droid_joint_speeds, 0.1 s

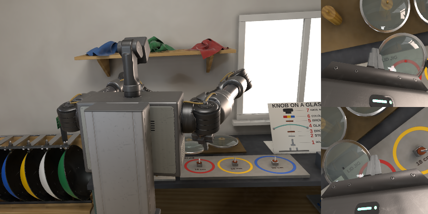R joints 104 27 -124 125 -72 -31 24, 511 -251 892, 44 -15 -88, -29 -96 2, 0. L joints 102 -13 -119 88 -58 -15 -5, 559 -84 893, 45 -11 -88, -27 -96 -2, 0. Torso joints 717. Base. Camera -869 -286 1497, 95 19 -26, 18 -98 -5

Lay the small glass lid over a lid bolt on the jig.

[-0.01, 0.01, 0.00, -0.04, 0.02, 0.01, -0.05, 1.00, -0.01, 0.00, -0.01, -0.04, 0.02, 0.02, -0.03, 1.00, 0.000, -0.018, 0.000, -0.04]
